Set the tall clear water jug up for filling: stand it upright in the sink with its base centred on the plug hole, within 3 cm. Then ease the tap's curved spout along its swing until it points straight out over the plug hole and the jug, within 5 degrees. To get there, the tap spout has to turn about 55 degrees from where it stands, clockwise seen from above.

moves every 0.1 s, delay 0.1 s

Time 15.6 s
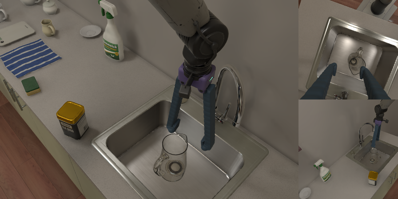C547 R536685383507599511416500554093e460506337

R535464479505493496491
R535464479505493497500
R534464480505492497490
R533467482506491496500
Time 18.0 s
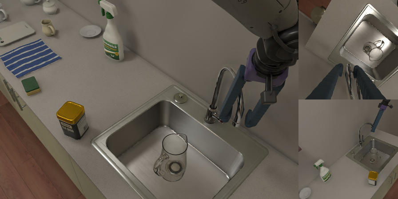C547 R568663384510594533404500528037e469508321

R499498499500500499474
hold
hold
hold
hold
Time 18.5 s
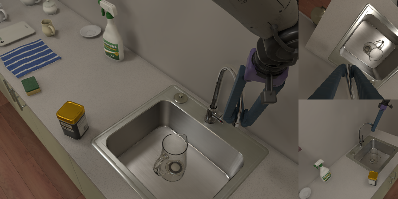C547 R568663384510594533404500528019e469508321

R494498499500503500500
R488498498500507500500
R480498498500512500500
R476498499500515500500
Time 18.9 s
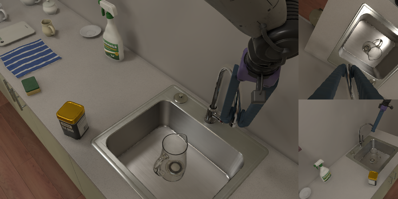C547 R564663383513594532407500536019e466506321

R473498501500517500500
R472498503500517500500
R472498505500517500500
R472498507500516501500
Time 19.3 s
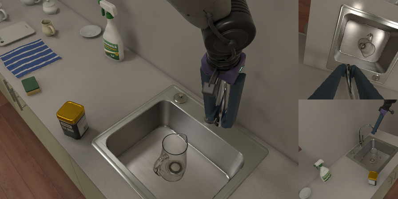C547 R553663384522594527421501561019e454497322

R473498508500515501500
R475499509500513501500
R477499510501512501500
R479499511501510502500
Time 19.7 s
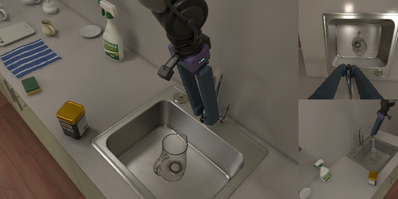C547 R543663388530593520442502581019e443491327

R480499512501510502500
R480499513501510502500
R480499514501511502500
R483499513502509502500
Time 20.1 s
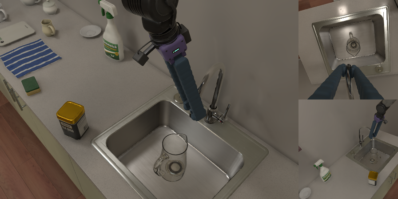C547 R536663392534593514457502590019e436490333

R487499510502506503500
R492499507502503503500
hold
hold
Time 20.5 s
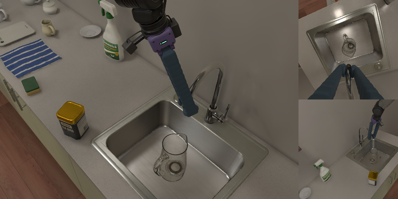C547 R531663396535593509471502596019e433490337

R498499500
R498499501502498501537
hold
hold
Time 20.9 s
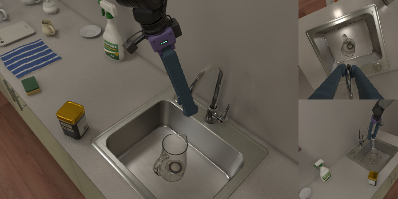C547 R530663397534594510470501595030e434490337

R499499498
R499499499500499500500
R496497498
R490493497
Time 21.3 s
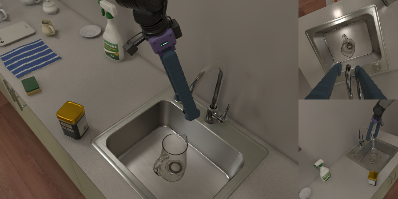C547 R530663397533594511469500595056e434490336

R480488494
R471483491
R465481489
R463480488
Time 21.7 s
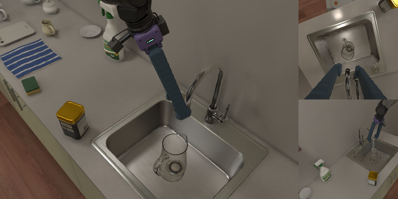C547 R521658393534593511469500595056e427486332

R469483490
R478488493
R489494497
R496497499
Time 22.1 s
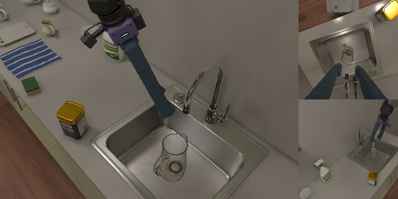C547 R509652390534593511469500595056e415480325

hold
hold
hold
hold
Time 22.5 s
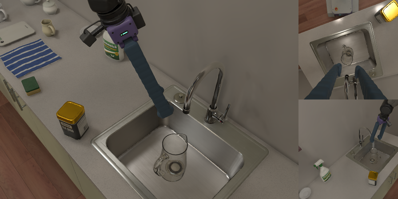C547 R509652390533594511469500595056e415480325

hold
hold
hold
hold
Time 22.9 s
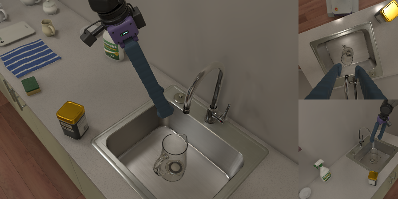C547 R509652390533594511469500595056e415480325

hold
hold
hold
hold
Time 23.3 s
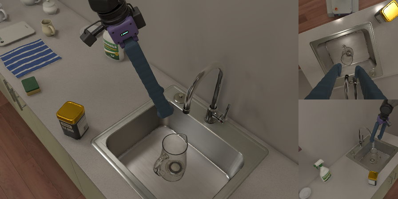C547 R509652390533594511469500595056e415480325

done
